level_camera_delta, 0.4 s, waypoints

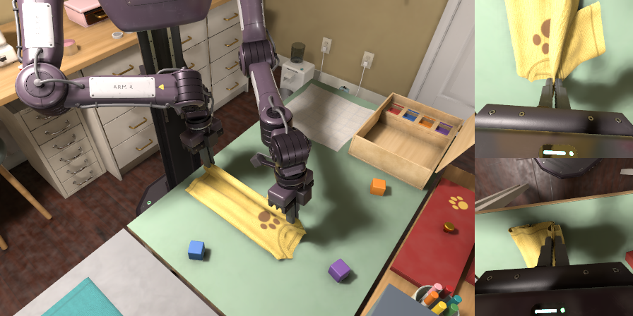R -87 700 665, 13 98 -12, 68 0 73, 4. L 127 687 468, 12 99 -12, 68 1 74, 4. Base. Camera 759, -1 72 70, 100 1 0

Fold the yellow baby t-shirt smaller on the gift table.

R488480484497502497502 L484473481498502497496 B500500500
